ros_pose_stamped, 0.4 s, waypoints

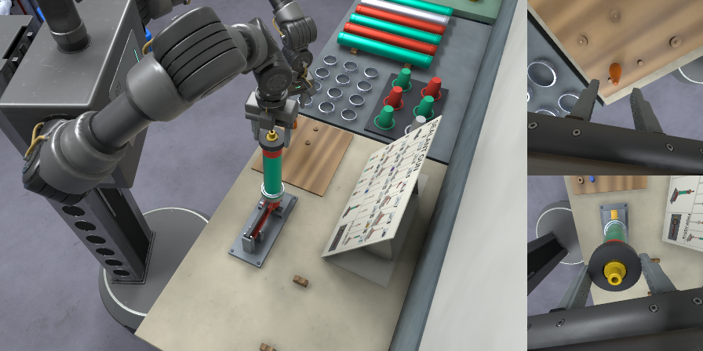R 448 -36 338, 0 0 -100, 96 -28 0, 65. L 512 308 99, 0 0 -100, -94 -34 0, 44. Base. Camera 472 -694 1109, -4 58 -82, 100 4 -2
right_pose: {position: {x: 0.4482, y: -0.0361, z: 0.3383}, orientation: {x: -0.800, y: -0.600, z: 0.001, w: 0.000}}
right_gripper: {position: 0.0654}
left_pose: {position: {x: 0.5118, y: 0.3080, z: 0.0994}, orientation: {x: 0.817, y: -0.576, z: -0.001, w: 0.001}}
left_gripper: {position: 0.0444}
base: {forward: 0.0000, left: 0.0000, turn_left: 0.000}

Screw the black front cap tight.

right_pose: {position: {x: 0.4487, y: -0.0363, z: 0.3392}, orientation: {x: -0.883, y: -0.469, z: 0.001, w: 0.001}}
right_gripper: {position: 0.0573}
left_pose: {position: {x: 0.5119, y: 0.3080, z: 0.0994}, orientation: {x: 0.817, y: -0.576, z: -0.001, w: 0.001}}
